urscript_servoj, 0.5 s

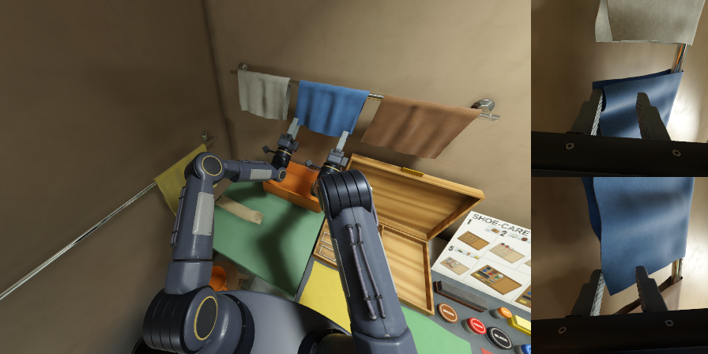R joints -35 69 -37 82 34 -88 -100, 700 -119 362, 74 -21 64, -62 16 77, 36. L joints 8 67 27 72 -35 -73 -112, 745 72 367, 74 -20 64, -62 17 77, 38. Torso joints 580. Base. Head 15 45. Camera 53 22 736, 68 18 -71, 26 -97 0
servoj([-0.6099, 1.1988, -0.6451, 1.4293, 0.6001, -1.5331, -1.7464]) # right
rq_move(172) # right
servoj([0.1431, 1.1640, 0.4799, 1.2618, -0.6181, -1.2770, -1.9507]) # left
rq_move(168) # left
set_torso([0.580])
set_base([0.000, 0.000, 0.0000])
set_head([0.2602, 0.7865])

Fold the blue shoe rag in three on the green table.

servoj([-0.6112, 1.1989, -0.6448, 1.4336, 0.6005, -1.5353, -1.7460]) # right
rq_move(211) # right
servoj([0.1444, 1.1644, 0.4794, 1.2664, -0.6176, -1.2814, -1.9517]) # left
rq_move(200) # left
set_head([0.2631, 0.7861])
